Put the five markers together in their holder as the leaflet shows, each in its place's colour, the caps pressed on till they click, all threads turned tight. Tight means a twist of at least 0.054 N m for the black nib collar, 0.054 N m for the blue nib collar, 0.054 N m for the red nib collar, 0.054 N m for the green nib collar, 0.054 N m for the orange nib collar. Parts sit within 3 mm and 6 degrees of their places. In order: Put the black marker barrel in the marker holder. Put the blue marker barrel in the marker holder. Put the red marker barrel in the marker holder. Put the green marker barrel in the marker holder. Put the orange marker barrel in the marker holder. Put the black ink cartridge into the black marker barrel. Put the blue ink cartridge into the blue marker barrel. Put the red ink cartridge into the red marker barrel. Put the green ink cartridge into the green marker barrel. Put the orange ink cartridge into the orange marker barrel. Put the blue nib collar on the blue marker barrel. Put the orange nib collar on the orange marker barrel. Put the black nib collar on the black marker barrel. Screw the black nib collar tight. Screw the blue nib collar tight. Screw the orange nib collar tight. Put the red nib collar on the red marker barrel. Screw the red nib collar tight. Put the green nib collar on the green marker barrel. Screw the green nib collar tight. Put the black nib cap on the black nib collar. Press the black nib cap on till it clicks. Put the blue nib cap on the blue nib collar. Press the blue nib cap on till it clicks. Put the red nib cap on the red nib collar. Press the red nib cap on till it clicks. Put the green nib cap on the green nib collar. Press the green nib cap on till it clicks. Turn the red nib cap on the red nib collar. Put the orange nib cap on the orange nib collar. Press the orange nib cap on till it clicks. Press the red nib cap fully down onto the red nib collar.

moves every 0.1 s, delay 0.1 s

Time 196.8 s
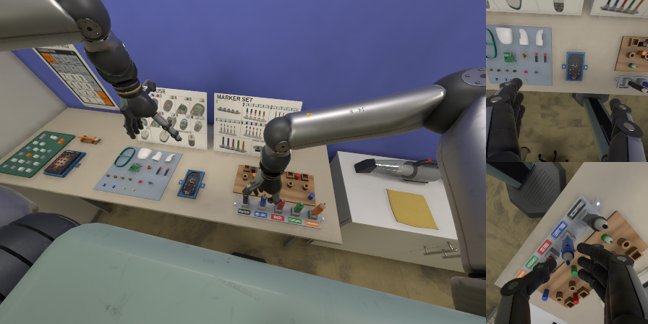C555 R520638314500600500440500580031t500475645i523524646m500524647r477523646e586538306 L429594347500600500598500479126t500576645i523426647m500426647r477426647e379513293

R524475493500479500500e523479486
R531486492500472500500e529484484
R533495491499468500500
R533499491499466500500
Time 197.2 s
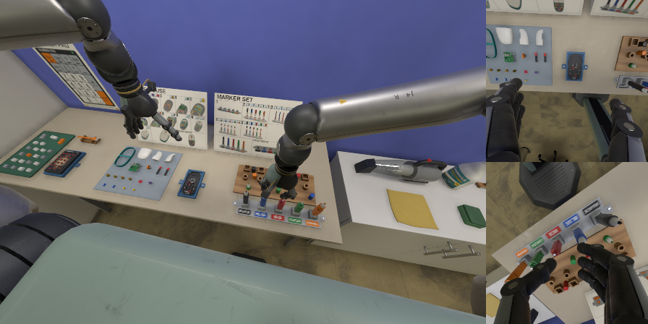C555 R530630312500600501417500555031t500475645i523524646m500524647r477523646e595527301 L429594347500600500598500479126t500576645i523426647m500426647r477426647e380513294

R531499492499466500500
R532499493500466500500
R532499493500467500500e524494481
R533499492500466499500
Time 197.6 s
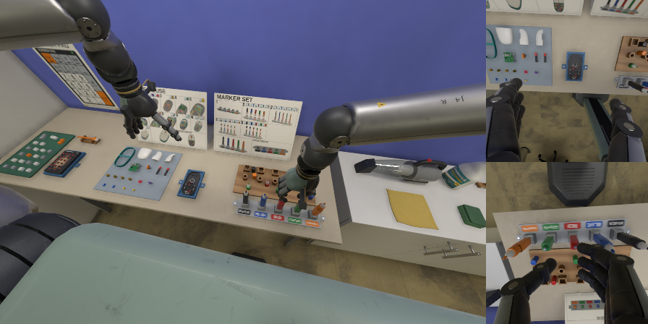C555 R544630309499600500400499508031t500475645i523524646m500524647r477523646e607525293 L429594347500600500598500479126t500576645i523426647m500426647r477426647e379513293

R532499494500467499500
R533499494500466500500e526505477
R532499495500466500500
R533499495500466500500
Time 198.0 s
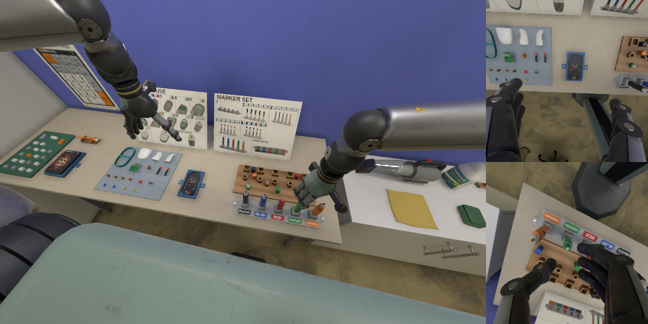C555 R557630307500600500409500459031t500475645i523524646m500524647r477523646e618525284 L429595347500600500598500479126t500576645i523426647m500426647r477426647e379513294

R532500495499467499500
R527503495500471499500
R521505497500477500500
R514507498500486500500
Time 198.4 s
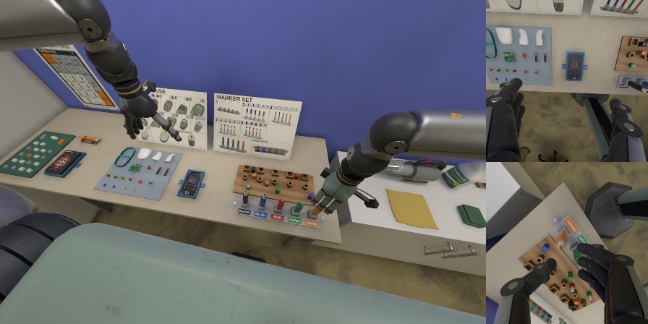C555 R570630306500600500436500423031t500475645i523524646m500524647r477523646e627526274 L429594347500600500598500479126t500576645i523426647m500426647r477426647e379513294

R507508498500493500500
R502505499500497500500
R501501499
hold
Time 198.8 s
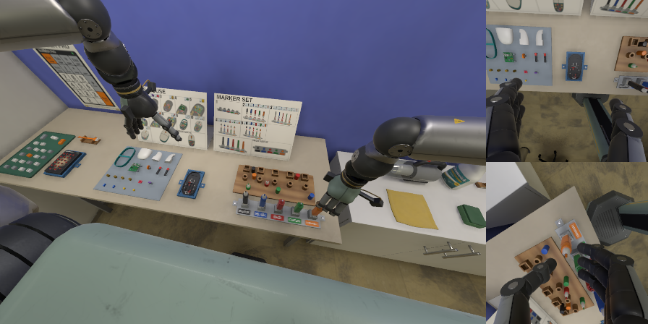C555 R573633306500600500444500417031t500475645i523524646m500524647r477523646e630528271 L429595347500600500598500479126t500576645i523426647m500426647r477426647e379513294

hold
R501504500
R501509501
R501516501e497506507
R501520500
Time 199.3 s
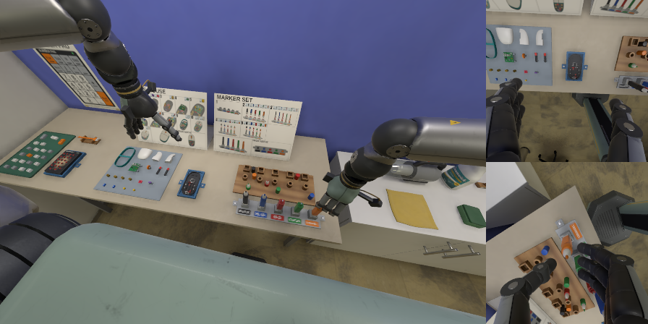C555 R573636306500600500444500417031t500475645i523524646m500524647r477523646e629530273 L429594347500600500598500479126t500576645i523426647m500426647r477426647e379513294

R501521499e500516506
R501518499e503521503
R501513499e502516502
R501508499e500509502
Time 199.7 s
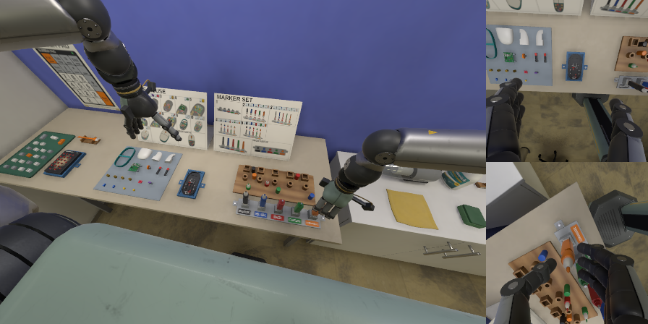C555 R573644306500600500444500417031t500475645i523524646m500524647r477523646e629536274 L429594347500600500598500479126t500576645i523426647m500426647r477426647e379513293

R500503499
hold
hold
R500500498t500503500i500497500m500497500r500497500
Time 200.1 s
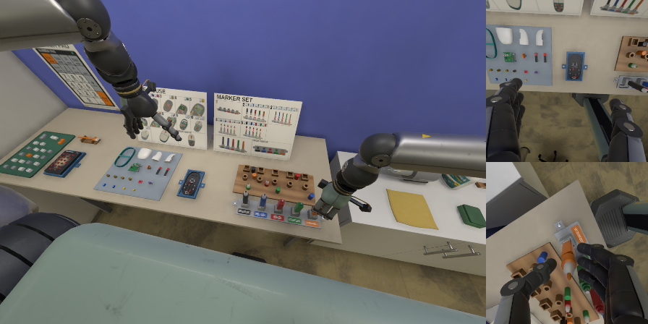C555 R573646307500600500444500417031t500475645i523524646m500524647r477523646e630538274 L429594347500600500598500479126t500576645i523426647m500426647r477426647e379513294

Rt500505500i500496500m500495500r500496500
hold
R500499499t500505500i500496500m500495500r500496500
Rt500505500i500496500m500495500r500496500
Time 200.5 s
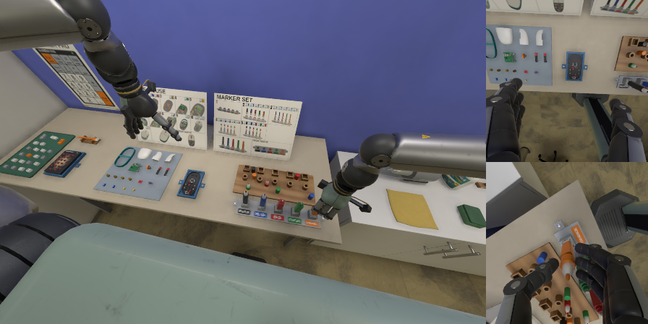C555 R573646306500600500444500417023t500479645i523520646m500520647r477520646e630538274 L429594347500600500598500479126t500576645i523426647m500426647r477426647e379513294

Rt500505500i500496500m500495500r500496500
Rt500499500i500496501m500500499r500496501
Ri500496500m500500499r500496500
Rt500499499i500495500r500495500
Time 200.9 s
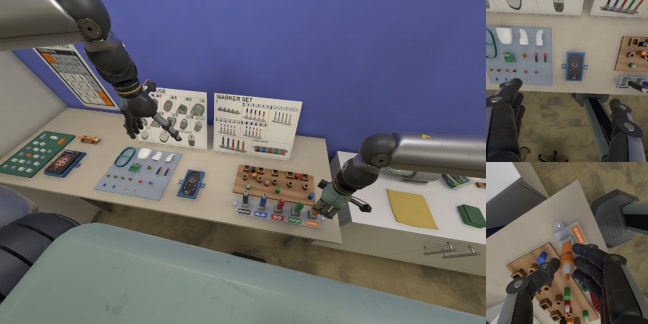C555 R573646307500600500444500417021t500480645i523516647m500519647r477515647e630538274 L429594347500600500598500479126t500576645i523426647m500426647r477426647e379513294

Ri500495500r500495500
Ri500495500r500495500
Ri500495500r500495500
Ri500495500r500495500
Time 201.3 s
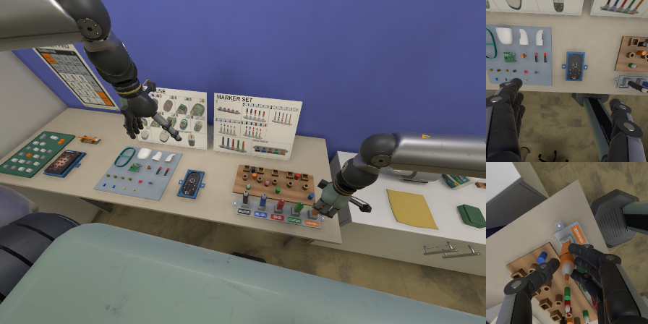C555 R573646307500600500444500417021t500480645i523510647m500519646r477510647e629538274 L429594347500600500598500479126t500576645i523426647m500426647r477426647e379513294

Ri500495500r500495500
Rt500502500i500499500m500499500r500499500
Rt500506498i500499498m500497499r500499498
Rt500509497i500498498m500495499r500498498
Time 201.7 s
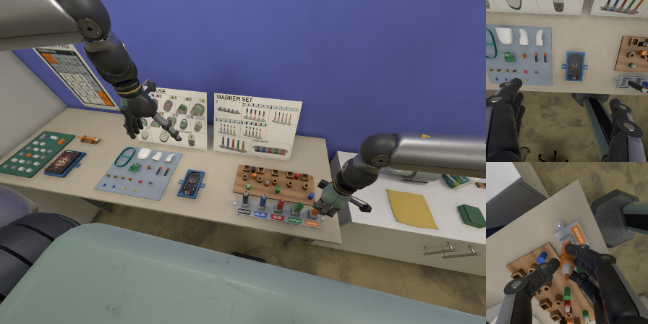C555 R573646306500600500444500417021t500480645i523506647m500519647r477506647e630538274 L429594347500600500598500479126t500576645i523426647m500426647r477426647e379513294

Rt500504498i500500499m500497499r500500499
Rt500503499i500499500m500495499r500499500
hold
hold
R500499499500506499500t500505499m500494498
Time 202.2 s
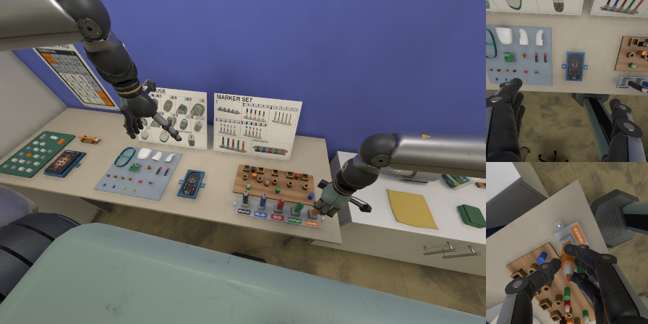C555 R573646306500600500444500417019t500482644i523505645m500519647r477504645e630538274 L429594347500600500598500479126t500576645i523426647m500426647r477426647e379513294

R500499499500514499500i500499500r500499500
R501500499501530500500t500506498m500493498
R501500499501545500500i500498499r500498499
R501500498501552500500t500507498m500492498e500505500
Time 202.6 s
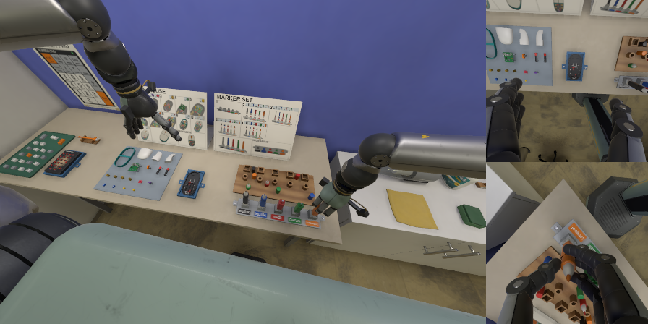C555 R573646306500600500420500439018t500483644i523504645m500519647r477503645e630539274 L429594347500600500598500479126t500576645i523426647m500426647r477426647e379513294

R501499498501553500500t500508497i500498499m500491497r500498499
R500499498500553500500t500509497i500498499m500490497r500498499
R500500498500552500500e501503500
R500500499501553500500t500509497i500498500m500489497r500498500
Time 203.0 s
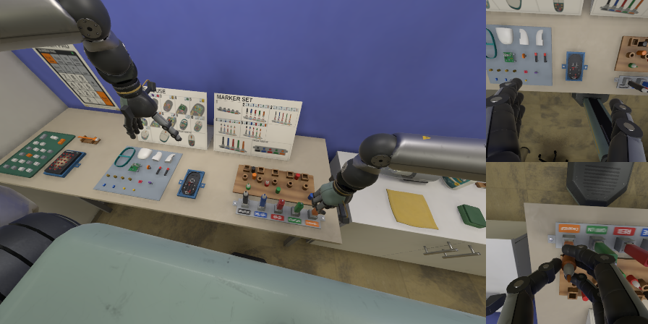C555 R573646306500600500401500513017t500484644i523502644m500519647r477501644e631541274 L429594347500600500598500479126t500576645i523426647m500426647r477426647e379513294

R500499498501553500500
R500499498500552500500m500488496e499504501
R500500498500553500500i500499500m500487496
R500500499501553500500
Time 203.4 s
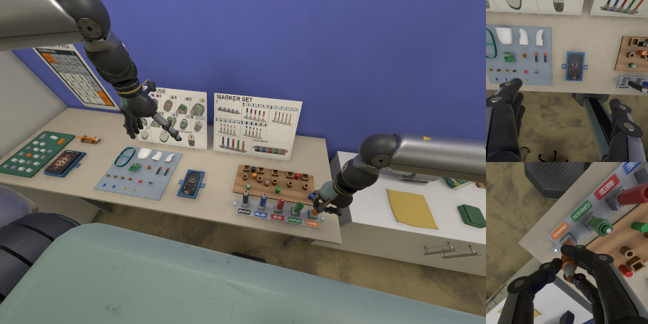C555 R573646306500600500440500580017t500485644i523500644m500520647r477500644e631543273 L429594347500600500598500479126t500576645i523426647m500426647r477426647e379513294

R500499499501549500500t500506498m500490497r500499500e500504500
R500499498500532500500t500502499m500497499r500499500
Rt500499500i500501500m500501500r500501500
hold
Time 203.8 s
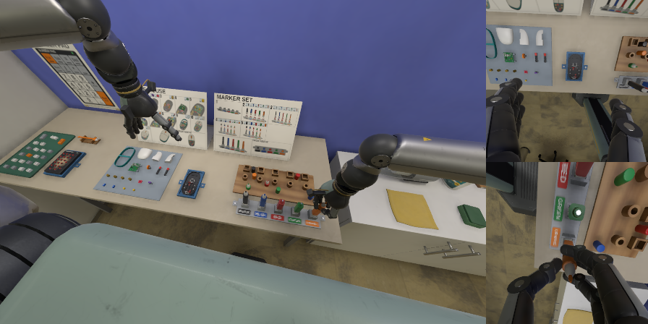C555 R573646306500600500493500600019t500484644i523500644m500521647r477499644e631544273 L429594347500600500598500479126t500576645i523426647m500426647r477426647e379513294

R501500499500500500500t500499500i500502500r500502500
Rt500499500i500502500m500500499r500502500
Rt500497500i500504500m500502500r500504500
R500499499t500492500i500510501m500506499r500511501
Rt500491501i500516502m500508500r500516502
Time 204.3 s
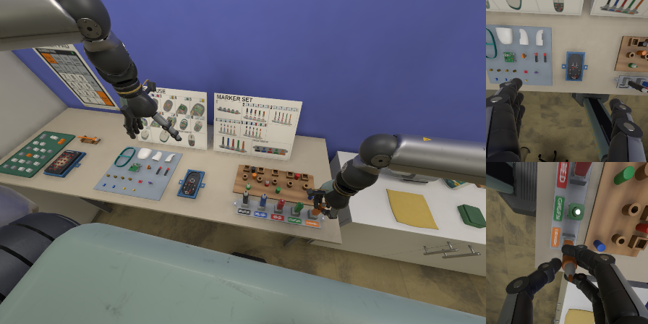C555 R573646306500600500493500600023t500482644i523503644m500523647r477503644e631544273 L429594347500600500598500479126t500576645i523426647m500426647r477426647e379513294

Rt500494501i500516502m500504500r500516502
Rt500498500i500512501m500499500r500512501
Ri500506501
R500500499500496500500t500501500m500497500
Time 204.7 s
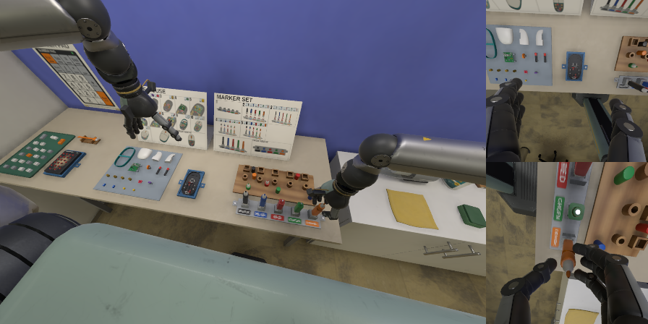C555 R573646306500600500493500600035t500475645i523519646m500528647r477519646e631544273 L429594347500600500598500479126t500576645i523426647m500426647r477426647e379513294

R500500499500478500500m500497500
R501499499500458500500i500501500m500497500e498495502
R501499499500448500500m500497500
R501499499500447500500
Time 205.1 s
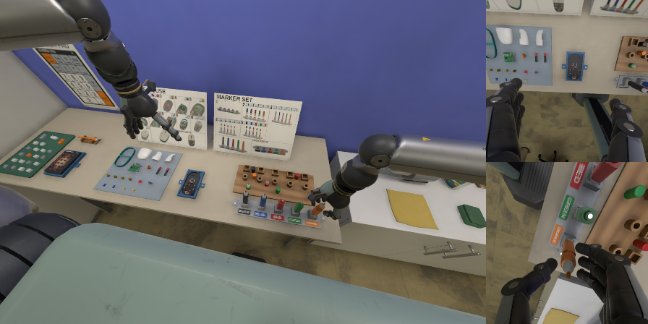C555 R573646306500600500462500592030t500476645i523521647m500524647r477522646e631544273 L429594347500600500598500479126t500576645i523426647m500426647r477426647e379513294

R500500499500447500500e498497502
R500499500500446500500
R500499500499447500500e498494503
R500500499499446500500
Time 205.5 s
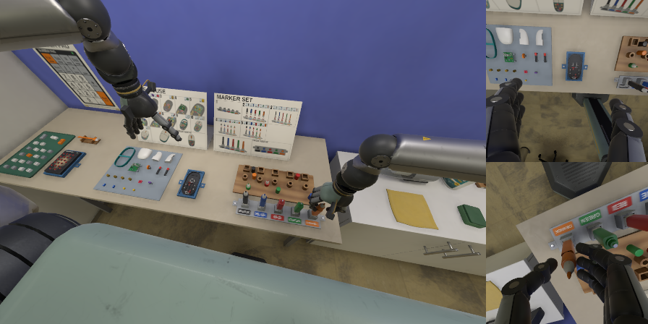C555 R573646306500600501407500537028t500476645i523522647m500522647r477522646e631542273 L429594347500600500598500479126t500576645i523426647m500426647r477426647e379513294

R500500500500446500500
R500499500500446500500e497494503
R500499499500447500500
R500499499500446500500
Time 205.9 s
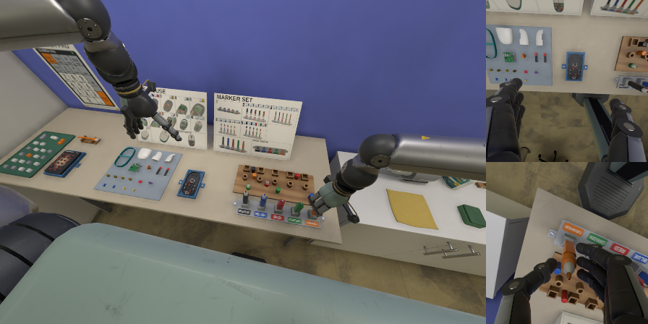C555 R573646306500600500409500460028t500476645i523522647m500522647r477522646e630540274 L429594347500600500598500479126t500576645i523426647m500426647r477426647e379513294

R500499499500446500500e496494503
R500499499499446500500
R500499499499447500500
R500500499500447500500e500503501
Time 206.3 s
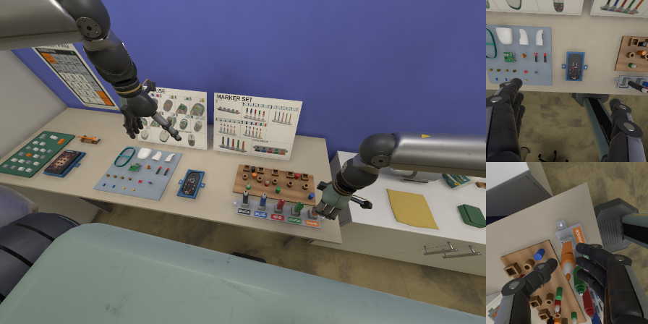C555 R573646306500600500466500406028t500476645i523522647m500522647r477522646e629537275 L429594347500600500598500479126t500576645i523426647m500426647r477426647e379513294

R500500499500446500500
R500500499500446500500
R500499498500446500500
R500499498500447500500
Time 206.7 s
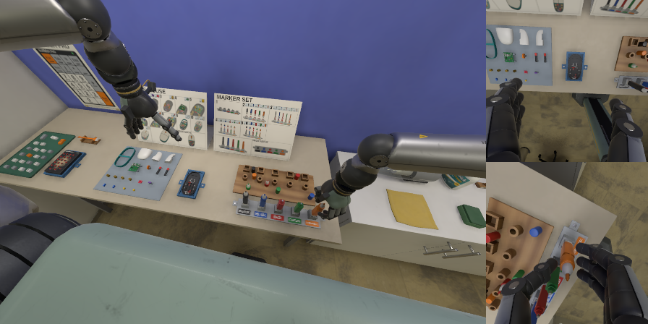C555 R573646307500600500544500410028t500476645i523522647m500522647r477522646e629538275 L429594347500600500598500479126t500576645i523426647m500426647r477426647e379513294

R500499499500446500500e500502500
R500499499499447500500
R500500498499447500500
R500500499500447500500
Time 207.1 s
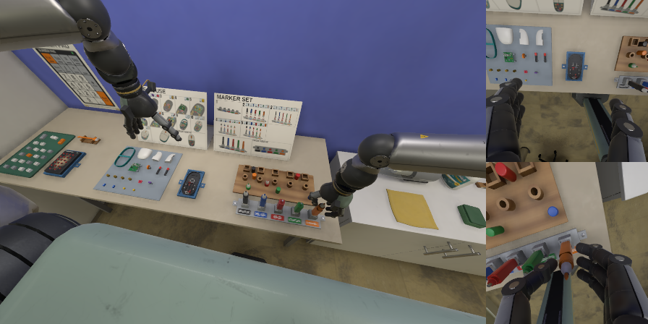C555 R573646306500600500595500469028t500476645i523522647m500522647r477522646e629537275 L429594347500600500598500479126t500576645i523426647m500426647r477426647e379513294

R500499499500446500500
R500499499500451500500
R500499499500468500500
hold
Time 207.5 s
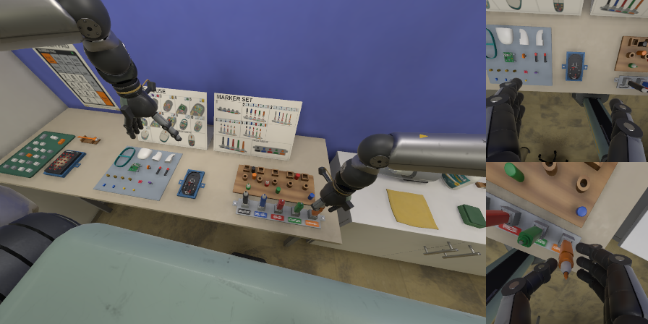C555 R573646306501600500590499544028t500476645i523522647m500522647r477522646e628536275 L429594347500600500598500479126t500576645i523426647m500426647r477426647e379513294

hold
R501500498t500502500i500498500m500498500r500499501
Rt500505500i500495500m500495500r500496501
Rm500495500r500496500
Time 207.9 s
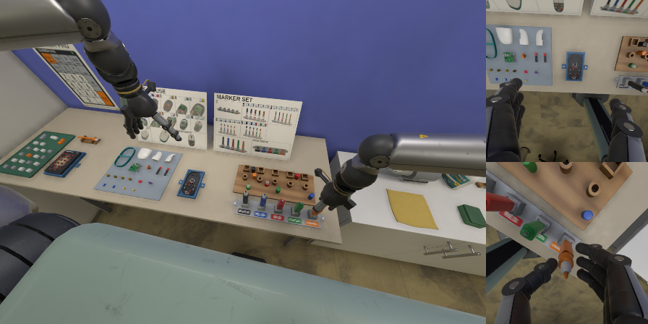C555 R573646306501600500585499553027t500477645i523521647m500521647r477521647e628536275 L429594347500600500598500479126t500576645i523426647m500426647r477426647e379513294

Rt500505500i500495500m500495500r500494500
Rt500502500i500495500m500495500r500494500
Rt500499500i500495500m500499500r500495500
Rt500499500i500495500m500500499r500494500
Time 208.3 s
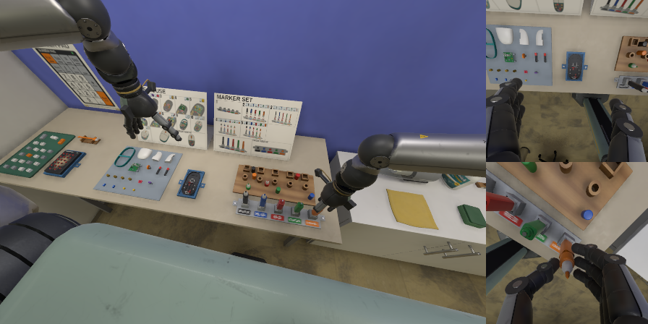C555 R573646306501600500585499553020t500480645i523514647m500518647r477514647e628536275 L429594347500600500598500479126t500576645i523426647m500426647r477426647e379513294

Ri500495500r500494500
Ri500495500r500494500
Ri500495500r500494500
Ri500495500r500495500
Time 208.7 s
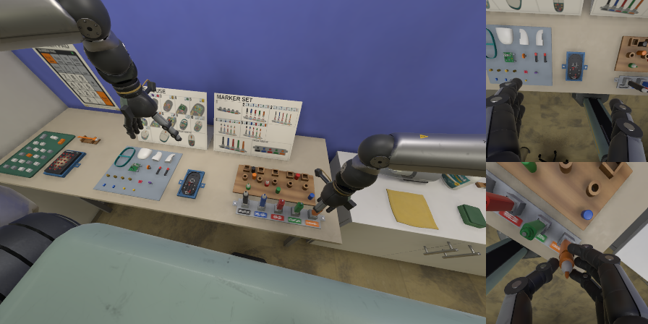C555 R573646306501600500585499553022t500479645i523509647m500519647r477508647e628536275 L429594347500600500598500479126t500576645i523426647m500426647r477426647e379513294

Rt500503499i500499499m500499500r500499499
Rt500508497i500498498m500496499r500498498
Rt500512496i500497498m500494499r500496498
R500499499500503500500t500506498i500499499m500496498r500499499
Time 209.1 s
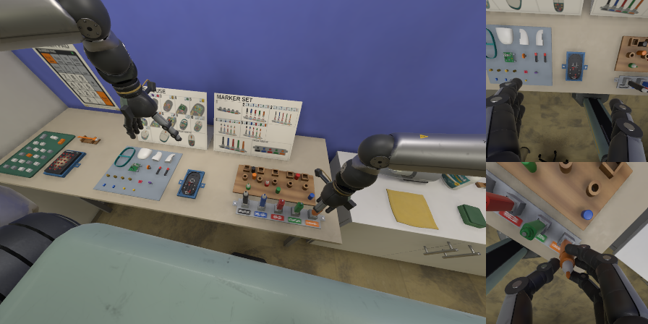C555 R573646306501600500585499553019t500482644i523506645m500519647r477505646e628536275 L429594347500600500598500479126t500576645i523426647m500426647r477426647e379513294

R500499499500522500500i500499500m500494498r500499500
R500500499500542500500t500504499m500492498
R500500499501552500500t500505499i500499500r500499500e501504500
R500499499501554500500t500506498m500491497r500498499
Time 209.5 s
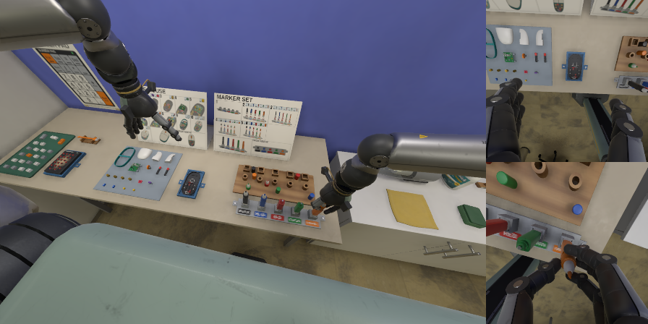C555 R573646306501600500600499503018t500483644i523505645m500519647r477503645e629538275 L429594347500600500598500479126t500576645i523426647m500426647r477426647e379513294

R500499499501553500500t500508497i500498499m500491497r500498499
R501500499501553500500t500509497i500498499m500490497r500498499
R501500499501554500500t500510496i500498499r500498499e500504500
R501499499500554500500i500498499r500498499
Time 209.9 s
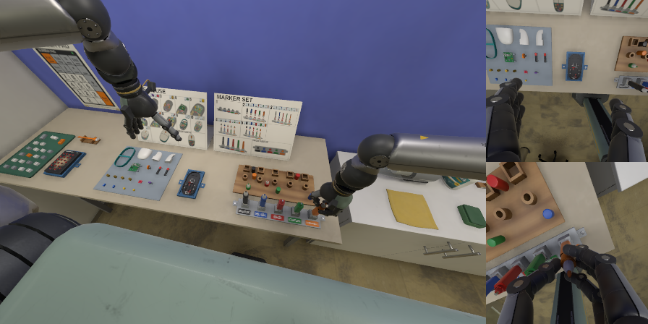C555 R573646306501600500573500432018t500484644i523503644m500519647r477501644e630540274 L429594347500600500598500479126t500576645i523426647m500426647r477426647e379513294

R501499499500554500500i500498500m500489497
R501500499501554500500
R501500499501553500500e500504500
R501500498501553500500m500488496
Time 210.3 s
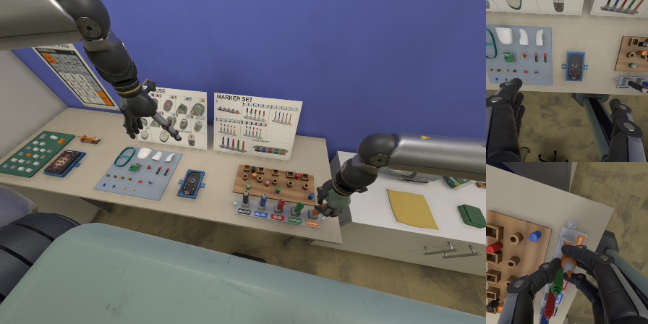C555 R573646306501600500511500401018t500484644i523501644m500519647r477500644e630542274 L429594347500600500598500479126t500576645i523426647m500426647r477426647e379513293

R500499499501554500500t500509497
R500499499501553500500
R501500499501553500500e500504500
R501500499501553500500
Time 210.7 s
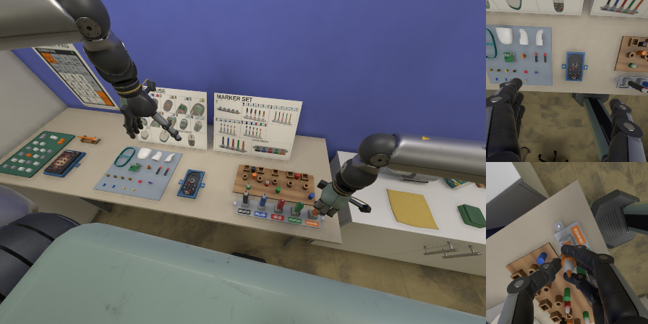C555 R573646306501600500436500423017t500484644i523501644m500519647r477500644e631544273 L429594347500600500598500479126t500576645i523426647m500426647r477426647e379513294

R500499499501554500500
R500499498500553500500e499503501
R500500498500554500500
R501500499501554500500
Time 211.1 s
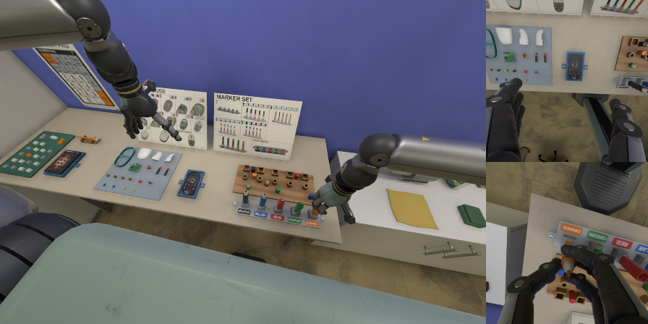C555 R573646306500600500400500502017t500484644i523501644m500519647r477500644e632546273 L429594347500600500598500479126t500576645i523426647m500426647r477426647e379513294

R501500499501554500500e500500500
R500499499501554500500e498491503
R500499499501553500500
R500500498500553500500
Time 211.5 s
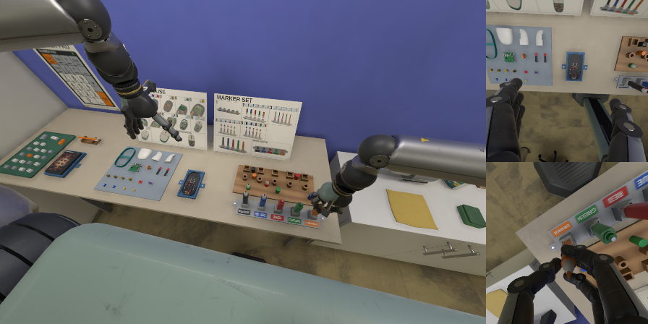C555 R573647306500600501424500565017t500484644i523501644m500519647r477500644e631546273 L429595347500600500598500479126t500576645i523426647m500426647r477426647e379513294

R500500498500554500500e499504501
R500499499500551500500t500507498m500490497r500499500
R500499499500532500500t500502499m500497499
R500499499500511500500t500499500m500501500r500501500
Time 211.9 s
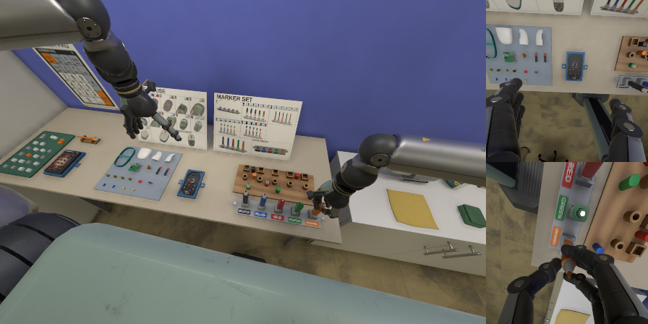C555 R573646306500600500491500600018t500484645i523501644m500520647r477499644e632546272 L429594347500600500598500479126t500576645i523426647m500426647r477426647e379513294

Ri500501500
R500500499t500499500i500502500m500501500r500502500
Rr500502500
Rt500497499i500504500m500503499r500504500
Rt500493499i500510501m500506499r500511501
